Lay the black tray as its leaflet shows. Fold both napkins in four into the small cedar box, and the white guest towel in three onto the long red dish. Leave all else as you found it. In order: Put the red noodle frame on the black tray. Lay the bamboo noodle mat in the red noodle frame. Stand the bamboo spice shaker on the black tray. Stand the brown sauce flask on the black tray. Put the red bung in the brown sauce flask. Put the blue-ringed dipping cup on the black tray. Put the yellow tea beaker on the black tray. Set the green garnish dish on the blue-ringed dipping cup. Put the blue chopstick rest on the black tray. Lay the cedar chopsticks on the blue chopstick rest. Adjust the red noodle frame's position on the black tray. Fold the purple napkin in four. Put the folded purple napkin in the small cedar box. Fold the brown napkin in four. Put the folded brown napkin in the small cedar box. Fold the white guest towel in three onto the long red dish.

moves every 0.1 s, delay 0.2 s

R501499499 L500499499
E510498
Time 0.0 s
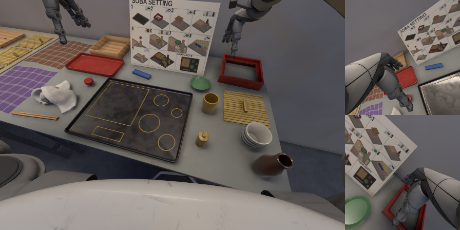C557 R555566374500600500508500600104t509490633i525612635m507613635r489613631e624535300 L419544355500600500493500400104t509510633i525388635m506387635r489387631e355541286 E505556

R500499499 E534493
E567487
E598481
E617478
E619478
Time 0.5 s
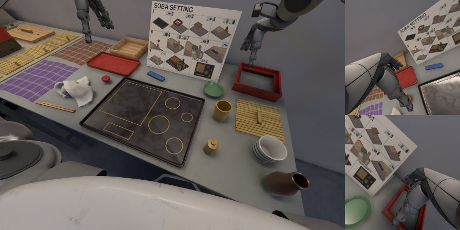C555 R580566361500600500525500597104t509490633i525612635m507613635r489613631e635535277 L442545366500600500475500403104t509510633i525388635m506387635r489387631e367542309 E515554

L500499498 E604480
E574486
hold
hold
hold
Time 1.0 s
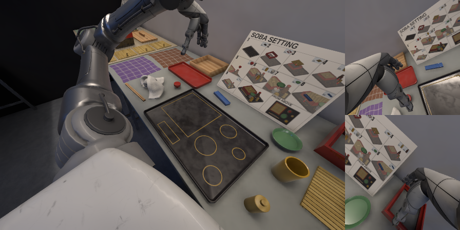C549 R638569297500600500572500570104t509490633i525612635m507613635r489613631e640538197 L523547374500600500428500430104t509510633i525388635m506387635r489387631e429544364 E546548

hold
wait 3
E492500
E469501
E437502
E403504
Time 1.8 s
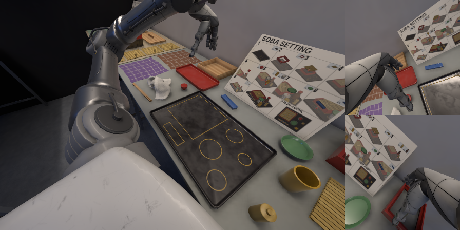C549 R640569293500600500574500568104t509490633i525612635m507613635r489613631e639538193 L527548373500600500426500432104t509510633i525388635m506387635r489387631e433544366 E548548

E379505
E369505
E375505
E396504
E430503
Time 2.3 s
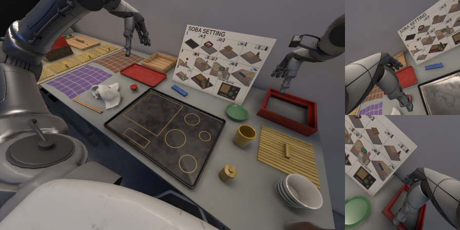C550 R590568353500600500532500595104t509490633i525612635m507613635r489613631e638538265 L453547369500600500468500405104t509510633i525388635m506387635r489387631e374544318 E519549

hold
hold
hold
hold
hold
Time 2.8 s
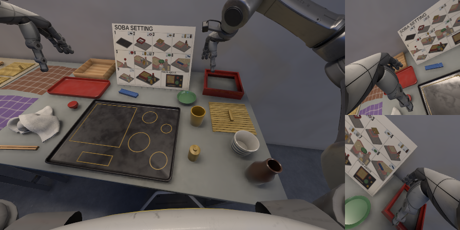C551 R537568379500600500495500600104t509490633i525612635m507613635r489613631e614537314 L404547343500600500505500400104t509510633i525388635m506387635r489387631e349543266 E497550

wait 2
R501497499 L501497499
R501492499e499494501 L501492499e501494503
R501486499e499487501 L501485499e501487502
R500480498e499483501 L501479498e501483503
R501475498e498480501 L500475498e502480504
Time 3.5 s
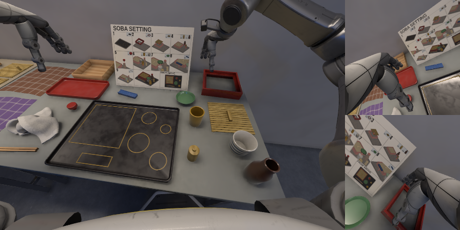C551 R536568379500600500495500600104t509490633i525612635m507613635r489613631e613538315 L403547342500600500506500400104t509510633i525388635m506387635r489387631e349544265 E497550

R501478499e498481501 L500478499e501482504
R501479499e499482501 L501479499e501482503
R500481499e499482501 L501480499e501482502
R501482499e499484501 L501481499e501484502
R501484499e499486501 L501484499e500486502
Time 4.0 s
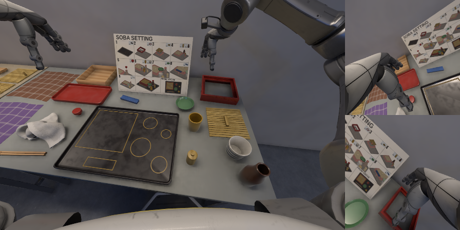C551 R536566379500600500495500600104t509490633i525612635m507613635r489613631e613537315 L403545342500600500506500400104t509510633i525388635m506387635r489387631e349543266 E497550

R501482499e499484501 L501483499e500484502
R500481499e499482501 L500481499e501483502
R500482499e499484501 L500481498e501485503
R501482499e499485501 L501482498e501485503
R501483499e499485501 L501484499e501485502
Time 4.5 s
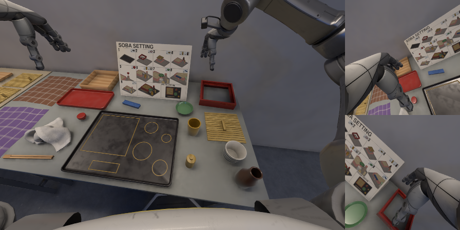C551 R536566379500600500495500600104t509490633i525612635m507613635r489613631e613537315 L403545342500600500506500400104t509510633i525388635m506387635r489387631e349543265 E497550

R501485499e499486501 L501484499e501486502
R501486499e499487501 L501485499e501487503
R500484499e499487501 L500485499e501487503
R500485498e499487501 L500486499e500487502
R501490498e500489501 L501490498e500489500
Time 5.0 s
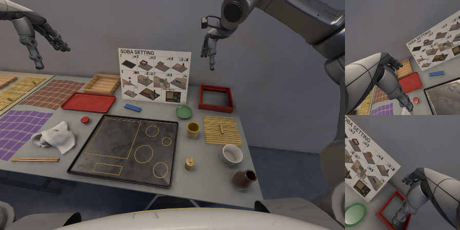C551 R536566379500600500495500600104t509490633i525612635m507613635r489613631e613537315 L403545342500600500506500400104t509510633i525388635m506387635r489387631e349543265 E497550

hold
R501500499
hold
hold
hold
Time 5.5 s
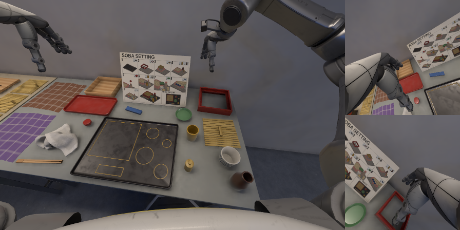C551 R536568379500600500495500600104t509490633i525612635m507613635r489613631e613537315 L403546342500600500506500400104t509510633i525388635m506387635r489387631e349543265 E497550

B498501499
B490505495
B477511489
B466517484
B457521479
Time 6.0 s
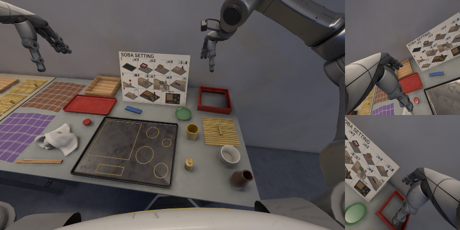C551 R536568378500600499494501600104t509490633i525612635m507613635r489613631e613536315 L403546342500600499506499400104t509510633i525388635m506387635r489387631e349542263 E497550

B450524476
L499500500 B446527474
B446527474
B448526475
B454523478
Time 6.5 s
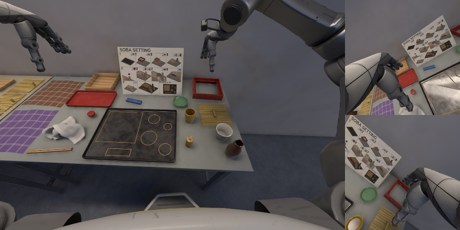C551 R536567378500600500495500600104t509490633i525612635m507613635r489613631e614537319 L403546342500600500506500400104t509510633i525388635m506387635r489387631e349543266 E497550

B463518482
B474513487
B485507493
hold
hold
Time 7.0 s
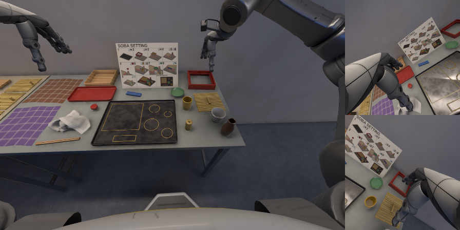C550 R536567379500600500495500600104t509490633i525612635m507613635r489613631e614537317 L403546343500600500506500400104t509510633i525388635m506387635r489387631e350543267 E497550

hold
hold
hold
hold
hold
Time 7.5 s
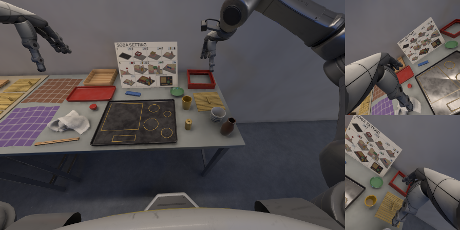C551 R536568378500600500494500600104t509490633i525612635m507613635r489613631e613537314 L403546342500600500506500400104t509510633i525388635m506387635r489387631e349543265 E497550

hold
hold
hold
R502503504t500503501i500497501m500497500r500497500
R504509511t501507501i500493501m500493500r500493500
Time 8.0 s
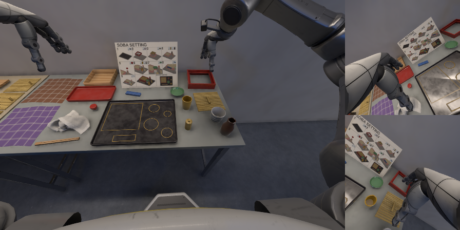C551 R536568378500600500495500600104t509490633i525612635m507613635r489613631e613537314 L403546342500600500506500400104t509510633i525388635m506387635r489387631e349543265 E497550

R506515518500501500500t501509500i500491500m500490500r500490500
R508519524t502510500i500490499m500490500r500490500
R510523529501502500500t502509500i500491499m500490500r500490500
R511525531t502510500i500491500m500490500r500490500
R510526532501501500500t501504500m500495500r500495500
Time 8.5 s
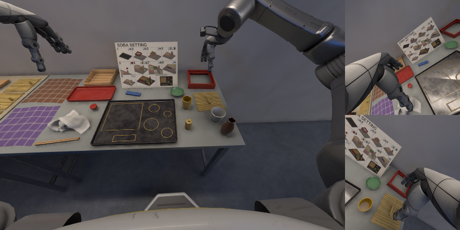C551 R539575388500600499496501600082t511502634i525599635m506601635r489601631e612540316 L403546342500600500506500400104t509510633i525388635m506387635r489387631e349543265 E497550

R511526532501502500500t501503500i500495500m500495500r500495500
R511526533t500499500i500499500m500499500
R511526533501502501500t500511500i500494500m500497500
R510526532t500501500i500499500m500499500
R510526532502502500500t500501500m500498500
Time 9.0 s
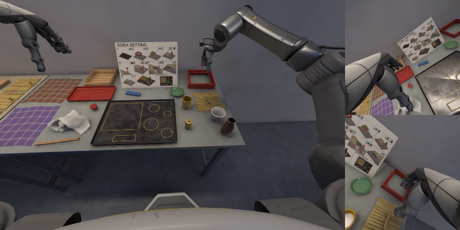C551 R544590407500600499499501600066t512509634i525591635m506592635r489591631e607548320 L403546342500600500506500400104t509510633i525388635m506387635r489387631e349543265 E497550

R510526532502502500500t500498500
R510528531
R509532527501501500500
R507536521
R505536513502501500500
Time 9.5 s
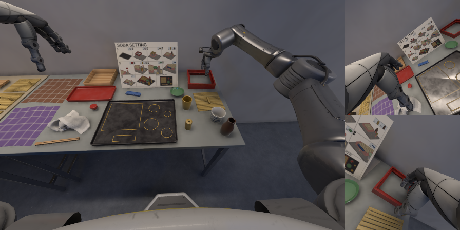C551 R549605424500600499501501600062t512512634i525590635m506590635r489591631e597555325 L403546342500600500506500400104t509510633i525388635m506387635r489387631e349543265 E497550

R503533507
R502526503
R502519501
R501509500
R500502499
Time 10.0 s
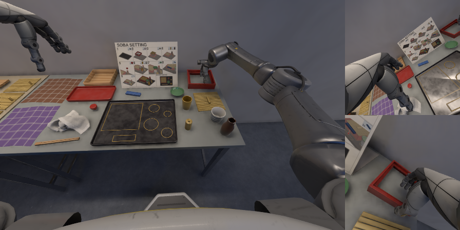C551 R551623430500600500502500600062t512512634i525590635m506590635r489591631e590564327 L403546342500600500506500400104t509510633i525388635m506387635r489387631e349543264 E497550

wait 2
R501499499
hold
R500501499
R500505498
R501511498
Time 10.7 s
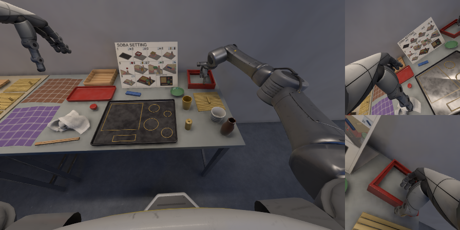C551 R551625431500600500502500600062t512512634i525590635m506590635r489591631e589566327 L403546342500600500506500400104t509510633i525388635m506387635r489387631e349543264 E497550

R501517499
R501521499
R500522499
R501520498
R500514498
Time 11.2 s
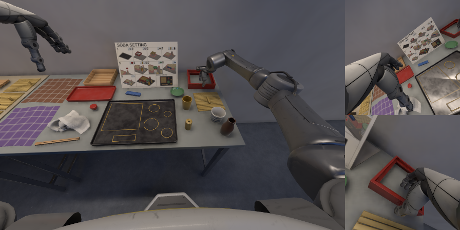C551 R551632431500600500502500600062t512512634i525590635m506590635r489591631e587569327 L403546342500600500506500400104t509510633i525388635m506387635r489387631e349543264 E497550

R500507498
hold
hold
hold
R501499499
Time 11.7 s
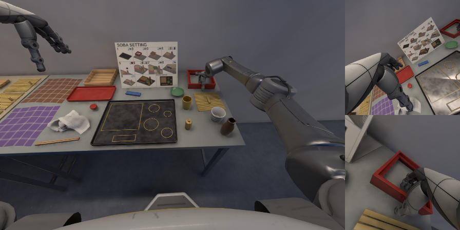C551 R551639431500600500502500600062t512512634i525590635m506590635r489591631e586573327 L403546342500600500506500400104t509510633i525388635m506387635r489387631e349543264 E497550

hold
Rt501503500i500496500m500496500r500497500
Rt501505500i500495500m500495500r500495500
Ri500495500m500495500r500495500
Rt501504500i500495500m500495500r500495500
Rt501504500i500495500m500495500r500495500
Rt501504500i500495500m500495500r500495500
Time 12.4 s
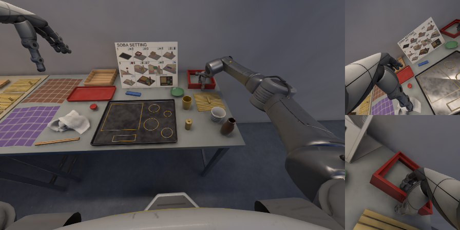C551 R551639431500600500502500600052t513516634i525585635m506584635r489586631e586573327 L403546342500600500506500400104t509510633i525388635m506387635r489387631e349543264 E497550

Rt501504500i500495500m500495500r500495500
Rt501504500i500495500m500495500r500495500
Rt501504500i500495500m500495500r500495500
Rt501504500i500495500m500495500r500495500
Rt501504500i500495500m500495500r500495500
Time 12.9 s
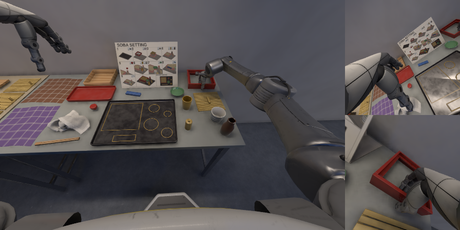C551 R551639431500600500502500600037t514522634i525576635m506576635r489577631e586573327 L403546342500600500506500400104t509510633i525388635m506387635r489387631e349543264 E497550

Rt501504500i500495500m500495500r500495500
Rt501504500i500495500m500495500r500495500
Rt501504500i500495500m500495500r500495500
Rt501504500i500495500m500495500r500495500
Rt501504500i500495500m500495500r500495500
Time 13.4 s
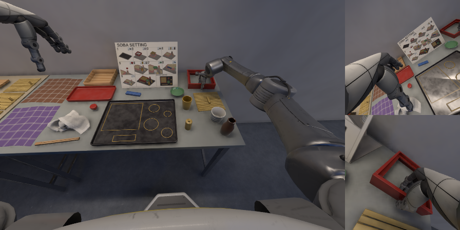C551 R551639431500600500502500600023t515529634i525568635m506568635r489569631e586573327 L403546342500600500506500400104t509510633i525388635m506387635r489387631e349543264 E497550

Rt501504500i500495500m500495500r500495500
Rt500499500i500494500m500495500r500500499
Ri500500499m500494500r500501499
Rm500494500
Rt501512497i499493498m500498498r500499500
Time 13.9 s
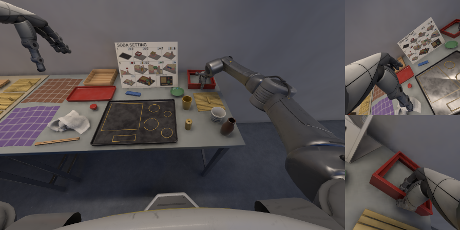C551 R551639431500600500502500600014t515530634i525562636m506560636r489565631e586573327 L403546342500600500506500400104t509510633i525388635m506387635r489387631e349543264 E497550

Rt503529490i497483494m500495495r500497499
Rt505542481i496476490m499490493r500495498
Rt505543478i496474487m499488493r500494498
Rt504538481i496473487
Rt504538481i496476488
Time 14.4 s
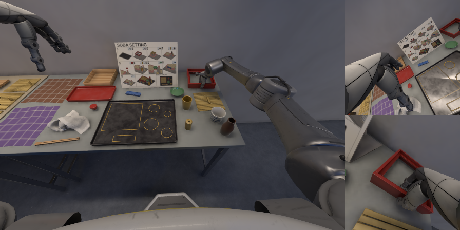C551 R551639431500600500502500600005t517538633i524560635m506558634r489564630e585573327 L403546342500600500506500400104t509510633i525388635m506387635r489387631e349543264 E497550

Rt504538481m500489495r500497499
Rt504538480
Rt504539480i496478489
Rt504538480
Rt504538480
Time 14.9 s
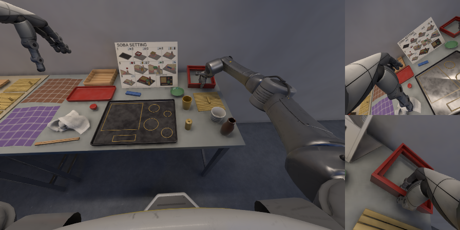C551 R551639431500600499502501600004t516537633i525557634m507557634r489562630e585573327 L403546342500600500506500400104t509510633i525388635m506387635r489387631e349543264 E497550

R501496497t504538480i496477488
Rt503538480
Rt503538480r500496499
Rt503538481
Rt503538481
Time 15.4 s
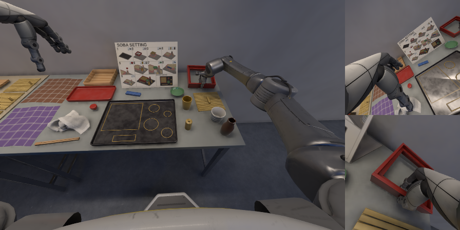C551 R551639430500600500502500600004t517537633i525558634m507557634r489562630e586572327 L403546342500600500506500400104t509510633i525388635m506387635r489387631e349543264 E497550

Rt503538480r500495498
R500496498t503538480m499490495
R500493499t503538480
R501489499t503538480
R501486499t503538480
R500484499t503538480e498497502
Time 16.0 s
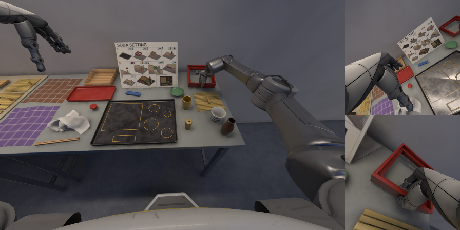C551 R551637430500600500502500600004t517537633i525558634m507557634r489561630e586572327 L403546342500600500506500400104t509510633i525388635m506387635r489387631e349543264 E497550

R499484499t502538480e498498501
R500487499t502538480
R501490499t502538480
Rt502538480
Rt502538480
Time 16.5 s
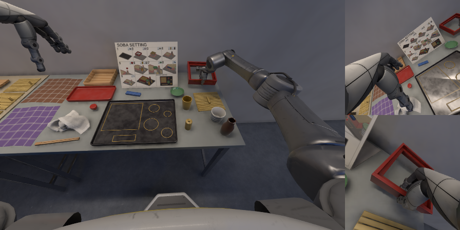C551 R550631431500600500502500600004t517537633i525558634m507557634r489561630e587569327 L403546342500600500506500400104t509510633i525388635m506387635r489387631e349543264 E497550

Rt502538480
Rt502538481
Rt502538481m499490496
Rt502538481
Rt501538481
Rt501538481
Rt501538481r500495498
Rt501538481
Rt501538481
Rt501538481
R501496497t501538481
R501491493t501538481
R501484489t501538481m499491496
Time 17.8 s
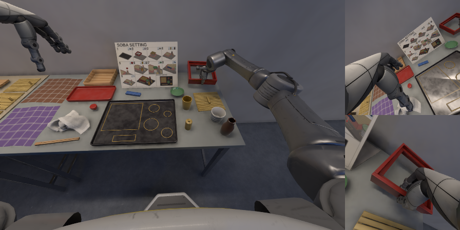C551 R551630431500600499502501600004t516537633i525557634m506557634r489561630e588569327 L403546342500600500506500400104t509510633i525388635m506387635r489387631e349543264 E497550

R501477485501500499500t500538481
R500472481500500499500t500537481
R497469476t500537481
R493472472499500500500t500537481
R488479468t500537481
